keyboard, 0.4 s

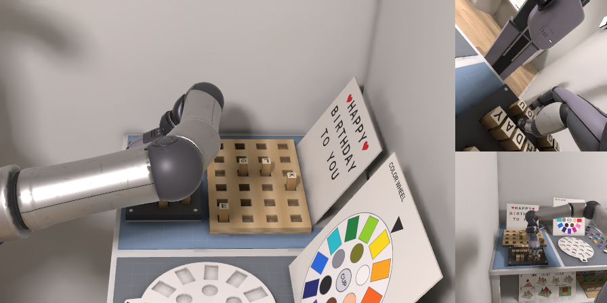R -121 890 1097, -8 100 0, -99 -8 -6, 6, tips 13 26 105, 13 54 106, 5 37 56, -8 34 50. Base. Camera 927, 2 60 80, 100 -4 0

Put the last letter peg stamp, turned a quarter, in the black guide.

> r35 s1 z5 thumb 0 -3 0 index 0 1 0 middle 0 1 3 ring 0 0 3
